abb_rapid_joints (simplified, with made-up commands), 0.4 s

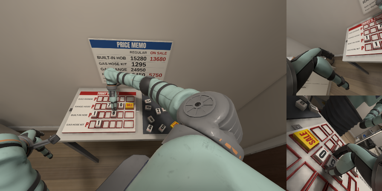R joints 55 34 -46 41 133 -121 -85, 489 -259 29, 0 0 -100, -72 70 0, 36, tips 13 15 105, 18 64 105, 3 64 104. L joints 26 -8 -21 131 57 -164 91, 396 82 218, 0 0 -100, -100 0 0, 81, tips 13 10 103, 18 -89 104, 3 -90 105. Torso joints 305. Base. Head -47 47. Camera 81 -59 631, 42 -50 -76, -73 -69 5
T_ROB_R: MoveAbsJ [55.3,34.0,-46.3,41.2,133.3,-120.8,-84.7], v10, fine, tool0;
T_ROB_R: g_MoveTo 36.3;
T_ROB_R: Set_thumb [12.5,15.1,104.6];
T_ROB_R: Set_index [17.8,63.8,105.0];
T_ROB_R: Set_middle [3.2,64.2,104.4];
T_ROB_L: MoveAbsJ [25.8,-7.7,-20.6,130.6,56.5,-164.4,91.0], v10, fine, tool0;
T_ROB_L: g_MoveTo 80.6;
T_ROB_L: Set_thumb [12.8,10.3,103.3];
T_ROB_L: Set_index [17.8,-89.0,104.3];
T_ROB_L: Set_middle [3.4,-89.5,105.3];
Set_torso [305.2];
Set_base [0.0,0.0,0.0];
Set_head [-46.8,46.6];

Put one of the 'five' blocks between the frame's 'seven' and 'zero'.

T_ROB_R: MoveAbsJ [55.6,33.6,-46.3,40.3,133.0,-120.8,-85.1], v10, fine, tool0;
T_ROB_R: g_MoveTo 42.2;
T_ROB_R: Set_thumb [12.4,11.5,104.6];
T_ROB_R: Set_index [17.8,67.2,105.1];
T_ROB_R: Set_middle [3.3,66.9,104.5];
T_ROB_L: MoveAbsJ [25.8,-7.6,-20.6,130.6,56.6,-164.3,91.0], v10, fine, tool0;
